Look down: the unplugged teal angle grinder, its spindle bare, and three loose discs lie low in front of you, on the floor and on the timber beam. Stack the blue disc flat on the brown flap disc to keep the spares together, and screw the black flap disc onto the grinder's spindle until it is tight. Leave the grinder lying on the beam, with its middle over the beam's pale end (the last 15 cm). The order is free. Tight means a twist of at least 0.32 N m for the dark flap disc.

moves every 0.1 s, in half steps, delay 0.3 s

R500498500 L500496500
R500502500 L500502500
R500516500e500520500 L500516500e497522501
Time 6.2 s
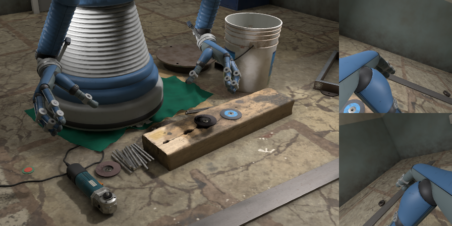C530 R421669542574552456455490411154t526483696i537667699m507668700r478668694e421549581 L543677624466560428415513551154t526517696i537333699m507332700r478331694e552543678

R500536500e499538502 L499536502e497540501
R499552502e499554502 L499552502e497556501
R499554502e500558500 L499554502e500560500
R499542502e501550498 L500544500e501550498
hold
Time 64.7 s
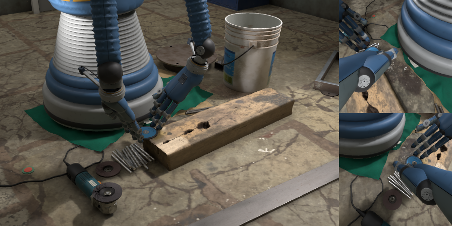C530 R437708557457588478556545570046t593665618i547729654m507746661r469731655e437533577 L518709634523587544582459539045t593335618i547271654m508256663r470268654e509538642

R491484491m500504494 L508488509m500499499
R486464485m500503495 L509472509r499498498
R484442480503502499500 L509458511e522460491
R481422475503506499500m501500499 L509448511498498499500m500501500r501502503e534452488
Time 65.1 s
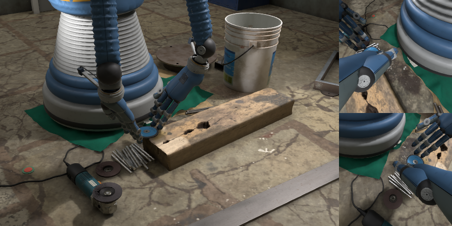C530 R436708557457588478556545570048t593665618i547729654m507750657r469731655e437534577 L519709635523587544582459539046t593335618i547271654m508255662r469267652e510538642

R485420474506514500500m501500499 L506450506497496501500r501503504e540450494
R493430477511526504500m501501498 L498456499496492501500r501503503e539454498
R504448480517538506500m500502497 L489464488493486502500e537464502
R510462482519546506500m500502497 L477478475489480503500e541472509
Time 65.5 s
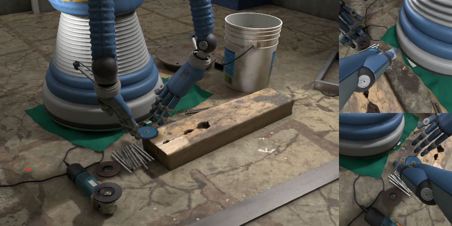C530 R434699553458588479558544569046t593665618i547729654m507745663r469731655e437524572 L520703636523587543582459540045t593335618i547271654m508256662r469267654e514530640

R514470484521550507500m500502497 L467486466484474503500e548482514
R515474486519550506500m500504495 L462492462480470504500e560488522
R517474487519552506500m500504495 L459494459478468503500e570494530
R515474486519550506500 L459496459478468503500e587502544
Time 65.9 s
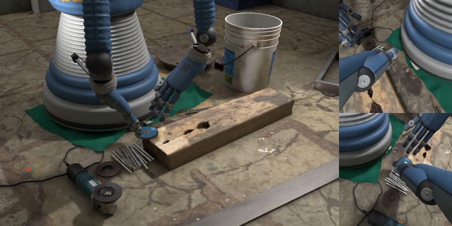C530 R434692552454589496570539560044t593665618i547729654m508741667r469731655e434522569 L517699634519590540578461549045t593335618i547271654m508256662r469269655e521523640

R515476486519552506500 L457496458478468503500
R513476485520550504500m500504494 L457498458477468505500
R513476485520550504500 L456496460477470505500
R513476487518548504500m500504495 L458496463477472505500
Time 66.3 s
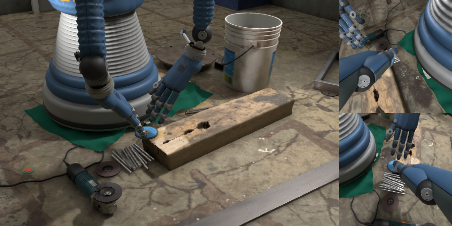C530 R437689551453586518583536543044t593665618i547729654m508742667r469731655e429526566 L510699627513593533569467565045t593335618i547271654m508256662r469269655e532521645

R510478489518546504500 L460496461477472505500e628604661
R510478489518546504500 L465494461477472505500e606624675
R508478488518548504500m500503496 L470494458475470504500e577634675
R510478489520550504500 L470496458473468504500e547638668
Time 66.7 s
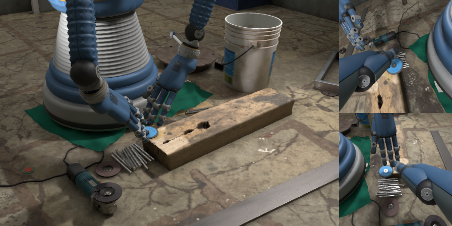C530 R440685549459582540591535523045t593665618i547729654m508743666r469731655e423530564 L502700620507597525557475578045t593335618i547271654m508256662r469269655e552530662

R510476489520550504500 L470498456473468504500e520638656
R510476489520550504500m500504494 L470500458472468503500e497634642
R509476491520550504500 L466500457472468503500
R507478492520550504500 L465502461474470502500
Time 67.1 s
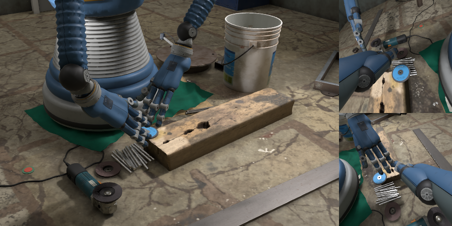C530 R442682549468577555593535505044t593665618i547729654m508742667r469731655e417532561 L496699614503598517546483587045t593335618i547271654m508256662r469269655e561548685

R507478492518550504500m500504495 L461506460476472503500e444622606
R507478492520550504500 L460512463481478500500e430614589
R509476492520550504500 L458520467485486499500e422606571
R509476492520550504500m500504494 L463526473490492499500e425584542
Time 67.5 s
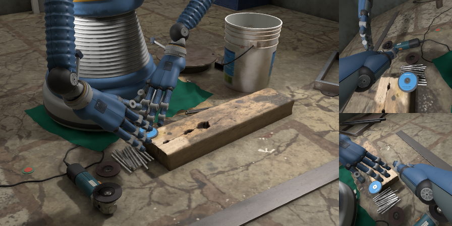C530 R444679548484569570591539482044t593665618i547729654m508742667r469731655e411533558 L490699606500600505530495595045t593335618i547271654m508256662r469269655e558565701

R508476494520550504500 L462528475e432564520
R506476494520550504500 L470522482
R506476494520550504500m500504495e466484482
R506476494520550504500
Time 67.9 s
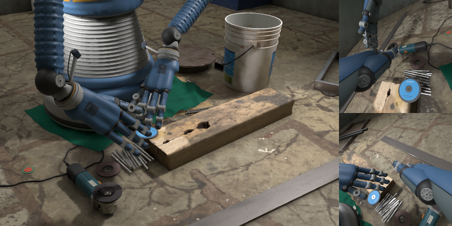C530 R446676547500563578584543466044t593665618i547729654m508741667r469731655e407531556 L485703601500600502526498597045t593335618i547271654m508256662r469269655e548578708

R507476498520550504500
R507476498520550504500m500504494
R507476498520550503500 L499500502
R507476498520550504500
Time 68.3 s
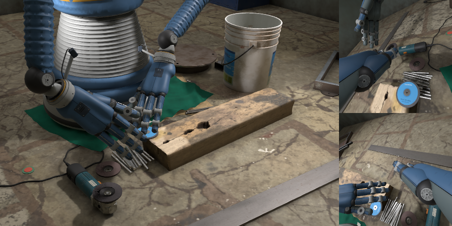C530 R448672546519555581571549450044t593665618i547729654m508742667r469731655e402527552 L483704600500600501525499597045t593335618i547271654m508256662r469269655e544581709

R506476500520550504500m500504494
R509476499520550504500
R508476503522550505500e470478484
R508478503520548503500m500505494
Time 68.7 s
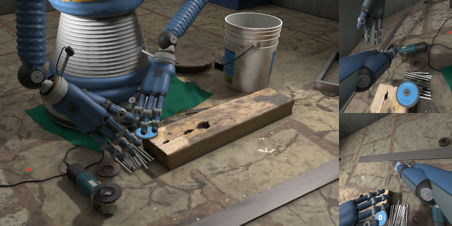C530 R451669546540547578555556438044t593665618i547729654m508741668r469731655e398522550 L483705600500600500525500597045t593335618i547271654m508256662r469269655e544581709

R508476503520546503500
R506480502518540504500
R506480502514532503500m500503496
R503488503510520501500m500503496
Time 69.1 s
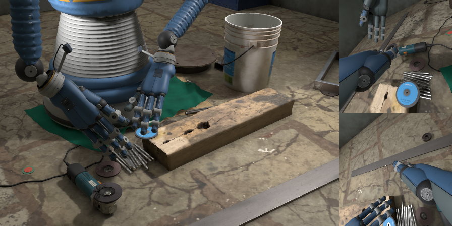C530 R453666545559541570537564432044t593665618i547729654m508742666r469731655e393517547 L483705600500600500525500597045t593335618i547271654m508256662r469269655e544581709

hold
R501494503m500504494
hold
R500496500500500500500
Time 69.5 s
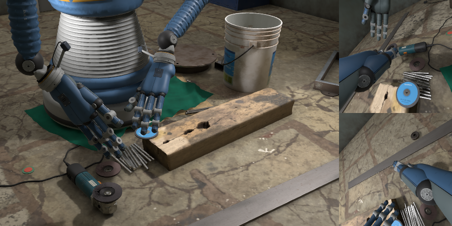C530 R454664545568537563526568432044t593665618i547729654m508742667r469731655e391514546 L483705600500600500525500597045t593335618i547271654m508256662r469269655e544581709

Rm500504495
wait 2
Rm500504494 Lt511507503i499507508m500503503r500501502
Lt533542526i498524524m501519517r500525520
Lt527588555i497537532m503540527r505607534
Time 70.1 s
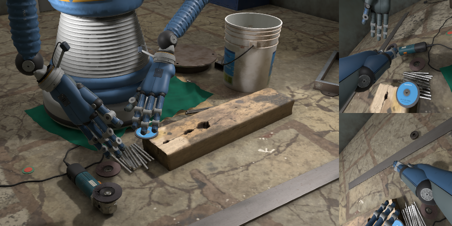C530 R454664545568537563526568432044t593665618i547729654m508742667r469731655e391514546 L483705600500600500525500597045t593335618i547271654m508256662r469269655e544581709

Rm500504495 Lt480626571i496548532m503559529r511654483
Lt409636551i498532518m502548517r511624428
Lt415587525i499517509m501533509r507552427
Rm500504494 Lt444547499i499509504
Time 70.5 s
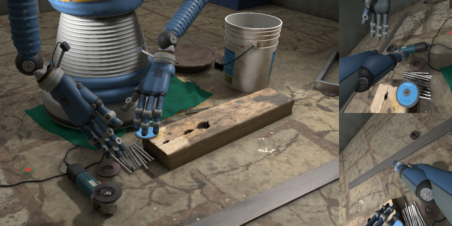C530 R454664545568537563526568432044t593665618i547729654m508741667r469731655e391514546 L483705600500600500526500597078t625398660i544302683m510288686r472348691e544581709

Lt483518496r500501490
Lt491509497r500499494
Ri500499501m500505493 Lr500499496
Rt516488507i499491511m500500499r500496504
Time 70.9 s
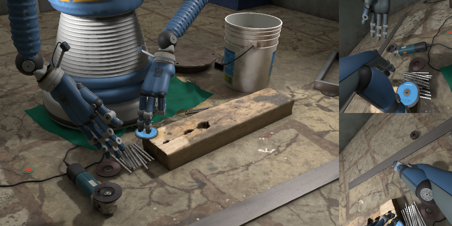C530 R454664545568537563526568432044t593665618i547729654m508742667r469731655e391514546 L483705600500600500526500597154t533512698i542330698m511331700r482436612e544581709

Rt535449532i497472527m502487511r501463526
Rt521403560i496457534m503454527r507382529
Rt467370570i496450531m503436527r511347471
Rt405372545i498467517m502452516r510389426
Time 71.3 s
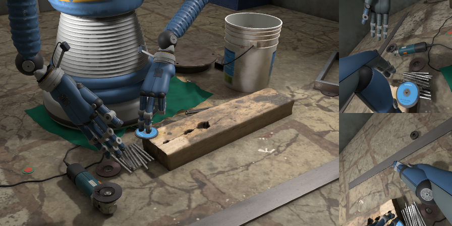C530 R454664545568537563526568432053t611649630i546718667m508737673r470719666e391514546 L483705600500600500525500597154t527517696i541332699m511332700r482435607e544581709

Rt420423518i499483507m501477504r505458434
Rt451462498m500491500
Rt484484496r500499490
Rr500500492
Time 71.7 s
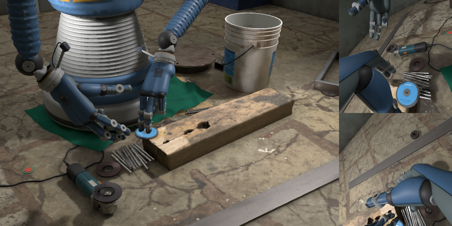C530 R454664545568537564526569432139t556507702i542670698m511674700r481566625e391514546 L483705600500600500525500597154t527517696i541332699m511332700r482435607e544581709

hold
Rr500500498
Rt499500500
hold
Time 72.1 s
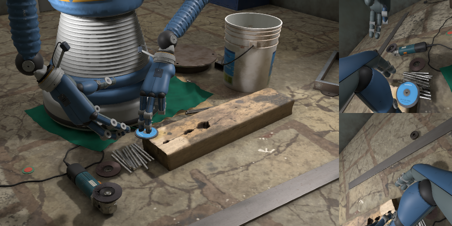C530 R454664545568537563526568432154t527483696i542667698m511668699r482564608e391514546 L483705600500600500525500597154t527517696i541332699m511332700r482435607e544581709

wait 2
L491508497500502500500t499492501i500508501m500509499
L482522492t499489501i500512501m500512499
L473534487500504500500t500486501i500513500m500512500
L471538486500504500500i500511500m500513501
L475534487498504499500i500512500m500513500
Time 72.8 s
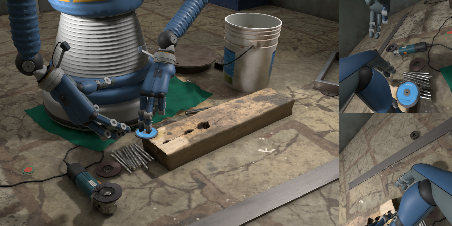C530 R454664545568537563526568432154t527482696i542667698m511668699r482564607e391514546 L483705599500600500526500597149t526514697i541339700m511338699r482435607e543582708

L482530492498504499500t500498500i500505500m500511500
L487526494t500496500i500505500m500505500
L494524498t500492500m500502500
L496522499t500499500i500503500m500502500r500500499
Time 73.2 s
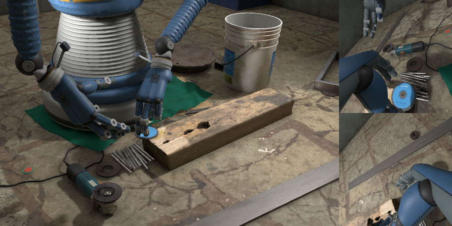C530 R454664545568537563526568432154t527482696i542667698m511668699r482564607e391514546 L479711597500600501528499596120t527501698i541355700m511355699r482435607e538584704

L500522500t500500499m500501500
L502522501t500498499
L500522500m500499500
L499522502t500497500i500501500m500501500
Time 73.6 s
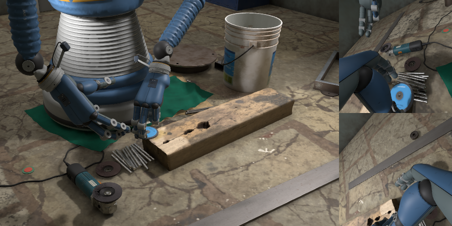C530 R454664545568537563526568432154t527482696i542667698m511668699r482564607e391514546 L477715597500600500529500596112t527496698i541358700m511359700r482435606e535585703

L497520501i501500500m500499500
L499514502
hold
hold
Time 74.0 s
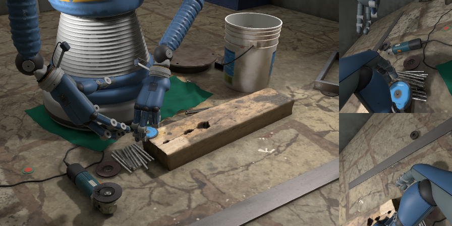C530 R454664545568537563526568432154t527482696i542667698m511668699r482564607e391514546 L477720597500600500529500596108t527493698i541359700m511359700r482435606e532586702

hold
hold
Lt500495500i500504500m500504500
Lt500487500i500512500m500512500
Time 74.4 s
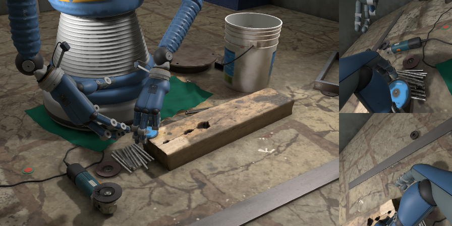C530 R454664545568537563526568432154t527482696i542667698m511668699r482564607e391514546 L477721597500600500529500596108t527493698i542359700m511358700r482435606e531586702

Lt500487500i500512500m500512500
Lt499500500i500499500m500499500
Lt500496500i499499500m500498499r500500498
Lt500491500i499502500m500501499r500500495
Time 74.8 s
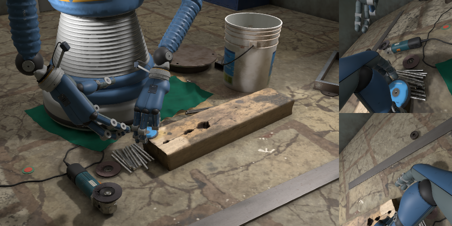C530 R454664545568537563526568432154t527482696i542667698m511668699r482564607e391514546 L477721597500600500529500596094t527486698i542366700m511366700r482435606e531587702

Lt501488500i499505500m500504499
Lt501490500r500500495
Lt501488500i500509500m500508500r500500495
hold
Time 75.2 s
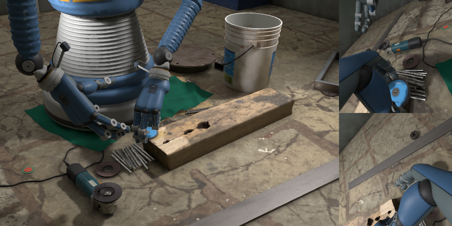C530 R454664545568537563526568432154t527482696i542667698m511668699r482564607e391514546 L477721597500600500529500596094t526484698i542364700m511364699r482435602e531587702

Lr500499496
Lt501487499r500499496
hold
Lr500499496
